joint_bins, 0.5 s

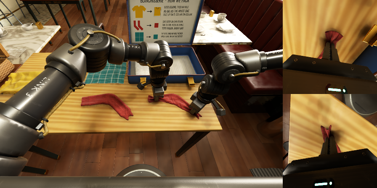R joints 102 39 -123 123 -62 -7 128, 437 -266 15, 5 3 -100, -67 75 -1, 3. L joints 94 -14 -111 68 -67 11 89, 520 -82 15, 1 -5 -100, 100 8 1, 3. Torso joints 649. Base. Head 0 52. Camera 124 0 558, 62 0 -79, 0 -100 0

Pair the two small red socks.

145 129 136 139 117 146 138 7 141 135 140 142 117 133 135 8 128 128 128 128 128 128
